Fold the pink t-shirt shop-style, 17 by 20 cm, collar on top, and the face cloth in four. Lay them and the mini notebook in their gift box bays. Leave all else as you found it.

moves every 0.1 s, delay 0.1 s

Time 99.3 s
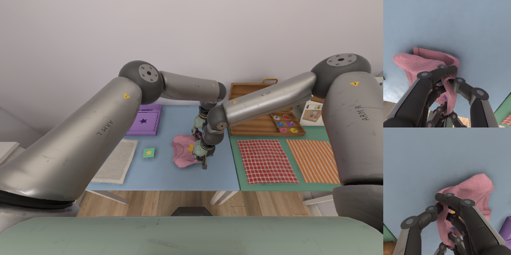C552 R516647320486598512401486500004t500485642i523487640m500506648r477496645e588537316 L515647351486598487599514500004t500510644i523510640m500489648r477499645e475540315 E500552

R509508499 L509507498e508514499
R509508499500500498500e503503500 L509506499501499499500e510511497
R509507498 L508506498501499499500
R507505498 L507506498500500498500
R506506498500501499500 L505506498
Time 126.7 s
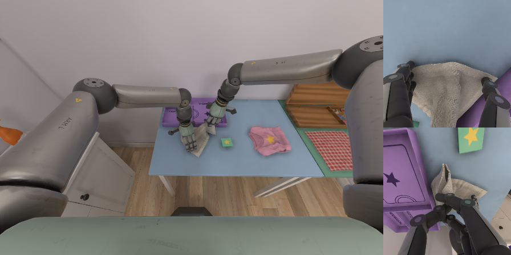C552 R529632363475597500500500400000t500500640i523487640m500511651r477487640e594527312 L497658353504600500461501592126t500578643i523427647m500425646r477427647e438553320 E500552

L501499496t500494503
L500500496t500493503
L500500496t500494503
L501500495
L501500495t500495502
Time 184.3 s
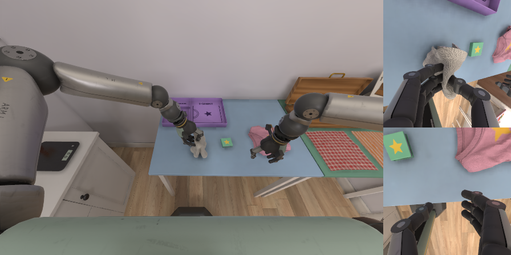C552 R586635314500600500600500499057t500463645i523536646m500537646r477537646e640534272 L509635337546589500589454501001t500509641i523485647m500490648r477486646e414533314 E500552

L487503498500501498500
L485503499500501498500
L485502499500500497500
L485503499500500497500
L485503499
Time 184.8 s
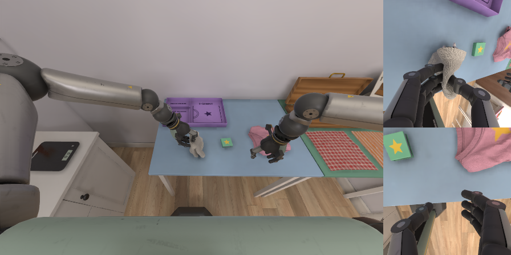C552 R586635314500600500600500499057t500463645i523536646m500537646r477537646e640534272 L502637337550587500587450501001t500509641i523485647m500490648r477486646e406535310 E500552

L486503499500501498500
L487503499
L487503499501500498500
L488504499500500498500
L488504499500500498500
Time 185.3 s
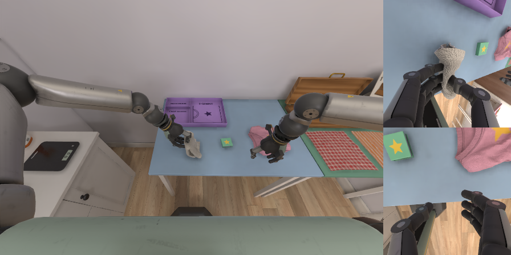C552 R586635314500600500600500499057t500463645i523536646m500537646r477537646e640534272 L496639337552585500585448500001t500509641i523485647m500490648r477486646e401537308 E500552

L488504499500500498500
L488504499500500498500
L488504499500500498500
L488504499500500498500e489510493
L489504499e488512493
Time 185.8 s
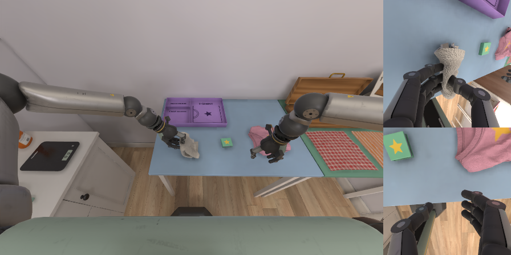C552 R586635314500600500600500499057t500463645i523536646m500537646r477537646e640534272 L490641337555584500584445500001t500509641i523485647m500490648r477486646e395539304 E500552

L489504499500500498500e491508494
L490503500e495503496
L492503500
L495502499500500499500
L497501499
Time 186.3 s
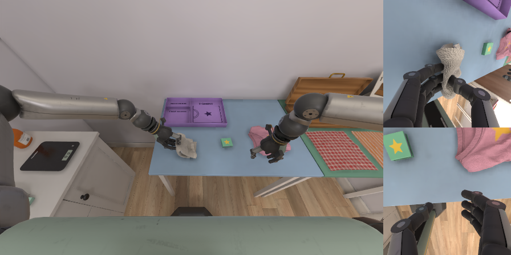C552 R586635314500600500600500499057t500463645i523536646m500537646r477537646e640534272 L485644337557582500582443500001t500509641i523485647m500490648r477486646e390543301 E500552

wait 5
L500499499
hold
hold
L500499500
hold
L500499499
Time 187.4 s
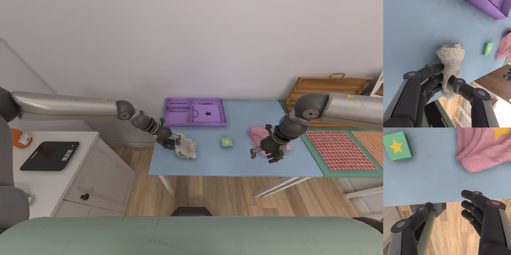C552 R586635314500600500600500499057t500463645i523536646m500537646r477537646e640534272 L484644337558582500582442500001t500509641i523485647m500490648r477486646e390543301 E500552

hold
L498500499
L496501499
L494503499
L493504499
L492504499501500499500
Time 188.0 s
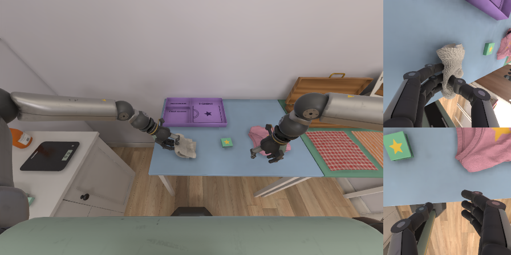C552 R586635314500600500600500499057t500463645i523536646m500537646r477537646e640534272 L482645337557582500582443500001t500509641i523485647m500490648r477486646e389544300 E500552

L491505499
L491505499500500499500
L491505499e495508496
L491506499e494511496
L491506499e495510496
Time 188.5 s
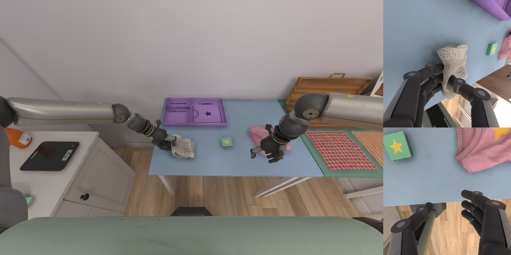C552 R586635314500600500600500499057t500463645i523536646m500537646r477537646e640534272 L478648337558581500581442500001t500509641i523485647m500490648r477486646e386547297 E500552

L491505499
L491505499
L491505499
L491506499
L492505499
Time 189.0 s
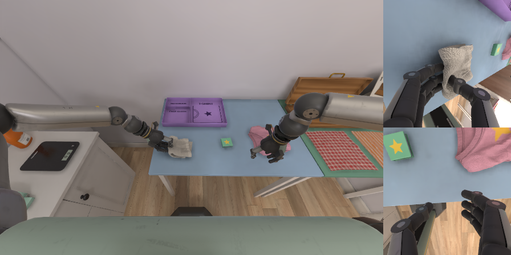C552 R586635314500600500600500499057t500463645i523536646m500537646r477537646e640534272 L473652337558581500581442500001t500509641i523485647m500490648r477486646e384549295 E500552

L493505499
L494504499
L495503499
hold
hold
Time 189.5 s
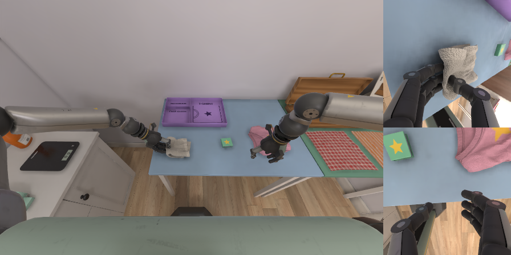C552 R586635314500600500600500499057t500463645i523536646m500537646r477537646e640534272 L471654337558581500581442500001t500509641i523485647m500490648r477486646e383550295 E500552

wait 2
Lt500495498m500512494
L499498500t500513505i500497500m500490498r500496500
L499497499t500519505i500493500m500485497r500493500
Lt500525505i500490500m500480496r500490500
L500498499t500519502i500489500m500484499r500489500
Lt500508500m500493501
L500498499t500501499
